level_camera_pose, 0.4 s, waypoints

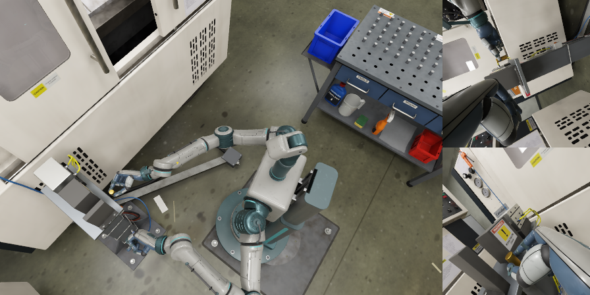R -397 1122 324, -55 21 -81, -83 0 56, 0, tips 16 34 121, 16 62 122, 7 33 70, -8 29 64, -17 31 57. L -301 1116 99, -79 37 -49, 53 0 -85, 0, tips 21 -45 80, 18 -50 119, 6 -37 89, -9 -31 78, -20 -32 71. Camera 2066, 4 90 43, 100 -4 0
R401780331445521419417500556000t500500500i500500500m500500500r500500500l500500500 L425779275421537451553500415000t500500500i500500500m500500500r500500500l500500500

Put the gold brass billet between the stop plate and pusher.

R396781325444521420418500557000t502515494i502485496r499500498 L425779275420537452552500414000i501500499m500501499r501500500l501500500
